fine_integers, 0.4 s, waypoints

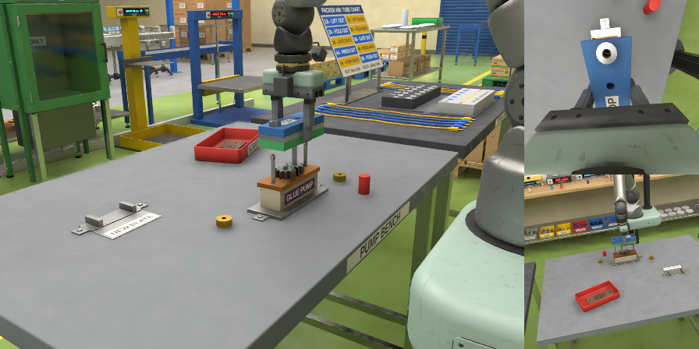R 493 -176 147, 0 0 -100, -100 1 0, 56. Base. Camera 6 637 383, 54 -78 -32, -83 -56 -1
49283,-17584,14671,22084,-22296,-50,5593,0,0,0

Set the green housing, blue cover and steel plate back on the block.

50039,-17598,14696,22100,-22319,23,4554,5,-6,0
